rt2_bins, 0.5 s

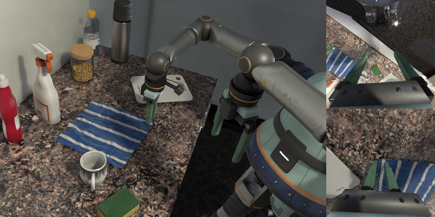R 366 -375 929, 0 1 -100, 74 67 1, 21. L 347 -27 1148, 0 0 -100, 0 100 0, 80. Camera 777 367 1684, -40 -66 -64, -90 42 13

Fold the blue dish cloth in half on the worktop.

0 128 128 122 127 128 126 210 128 128 128 128 128 128 0
